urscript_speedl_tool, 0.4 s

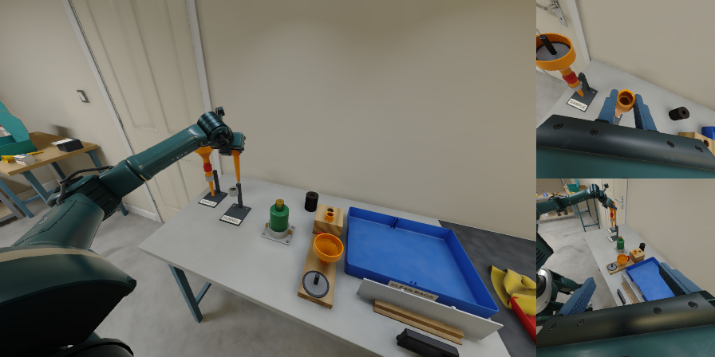R 462 82 48, -53 48 70, 68 -26 68, 110. L -123 272 640, 11 63 77, 99 0 -14, 28. Base. Head 26 32. Camera 599, 0 53 85, 100 0 0

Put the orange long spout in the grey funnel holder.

speedl(in_tool([0.000, 0.000, 0.000, 0.00, 0.00, 0.00]), a=5) # right
rq_move(0) # right
speedl(in_tool([-0.007, -0.060, 0.012, 0.02, 0.00, -0.02]), a=5) # left
rq_move(255) # left
set_base([0.000, 0.000, 0.000])
set_head([0.00, 0.00])
